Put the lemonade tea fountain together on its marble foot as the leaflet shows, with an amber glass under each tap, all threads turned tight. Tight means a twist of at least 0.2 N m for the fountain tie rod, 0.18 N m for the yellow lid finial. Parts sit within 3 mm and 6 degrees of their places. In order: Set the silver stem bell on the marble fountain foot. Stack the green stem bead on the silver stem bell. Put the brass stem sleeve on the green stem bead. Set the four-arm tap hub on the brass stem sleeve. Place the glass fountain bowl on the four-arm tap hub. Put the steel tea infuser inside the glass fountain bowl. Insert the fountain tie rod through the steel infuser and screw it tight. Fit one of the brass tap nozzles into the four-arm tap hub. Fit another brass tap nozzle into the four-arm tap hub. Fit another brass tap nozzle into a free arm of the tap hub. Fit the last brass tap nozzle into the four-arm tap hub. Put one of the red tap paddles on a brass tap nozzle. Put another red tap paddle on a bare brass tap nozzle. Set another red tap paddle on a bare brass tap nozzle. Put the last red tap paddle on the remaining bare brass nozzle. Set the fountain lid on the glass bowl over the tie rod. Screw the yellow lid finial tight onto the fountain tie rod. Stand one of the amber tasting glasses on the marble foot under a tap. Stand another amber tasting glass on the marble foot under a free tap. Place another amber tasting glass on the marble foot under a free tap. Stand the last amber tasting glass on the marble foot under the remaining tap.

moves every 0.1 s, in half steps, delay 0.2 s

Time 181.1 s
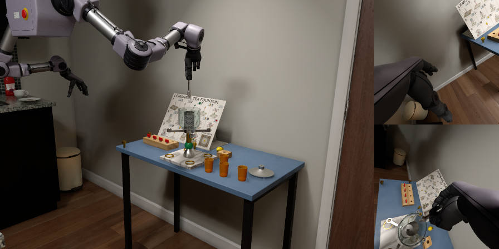C514 R503536633500600500493500600019t515530624i522564625m505564625r488543556l472540551e454509553 L334574730500600500434500425096t515512623i526395624m505394625r484394622l460398603e262529653

R501554478500504500500
R500560486
R500552494
R502536498
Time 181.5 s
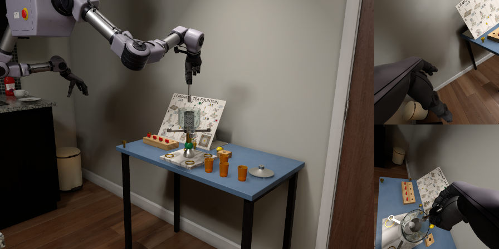C514 R504543630500600500495500600019t515530624i522564625m505564625r488543556l472540551e452509550 L334574729500600500434500425096t515512623i526395624m505394625r484394622l460398603e262529653

R502518500
R500506500
hold
hold
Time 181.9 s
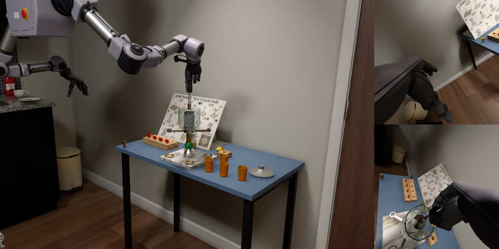C514 R504551630500600500495500600019t515530624i522564625m505564625r488543556l472540551e449513550 L334574730500600500434500425096t515512623i526395624m505394625r484394622l460398603e262529653

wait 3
R500512498
R500526498
R498538498502502502500
R500544498
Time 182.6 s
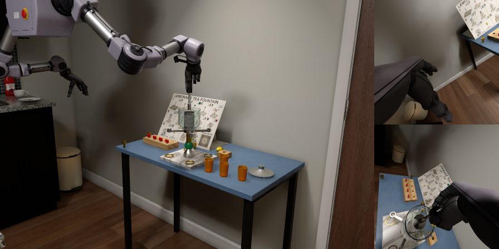C514 R504553629500600500495500600019t515530624i522564625m505564625r488543556l472540551e448514551 L334574729500600500434500425096t515512623i526395624m505394625r484394622l460398603e262529653

R500550498
R498552500
R500544502
R500536500
